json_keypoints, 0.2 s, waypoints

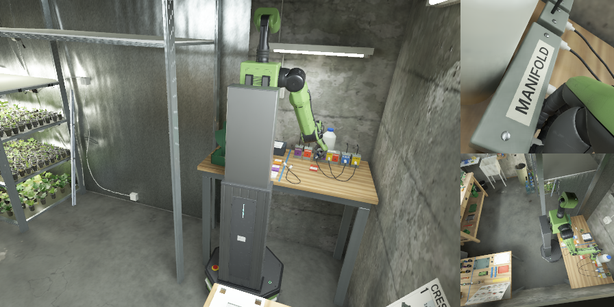R 457 -358 927, 6 30 -95, -18 -93 -30, 7, tips 14 36 123, 25 58 126, 6 59 126, -10 43 56. Base. Camera -1387 -257 1688, 88 25 -40, 29 -96 4
{"arm": {"points": [449.8, -393.7, 1041.0, 459.9, -345.3, 930.8, 454.8, -370.9, 922.5], "thumb": [13.9, 36.3, 123.1], "index": [25.4, 58.3, 125.7], "middle": [5.8, 58.9, 125.9], "ring": [-9.9, 43.1, 56.1]}, "base": [0.0, 0.0, 0.000]}

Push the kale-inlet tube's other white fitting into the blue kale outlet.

{"arm": {"points": [447.7, -398.4, 1036.8, 458.6, -346.0, 928.2, 452.8, -375.8, 918.0], "thumb": [13.8, 33.2, 123.2], "index": [25.7, 62.0, 125.9], "middle": [5.7, 62.3, 126.2], "ring": [-9.9, 43.1, 56.2]}, "base": [-0.2, 0.0, -0.001]}
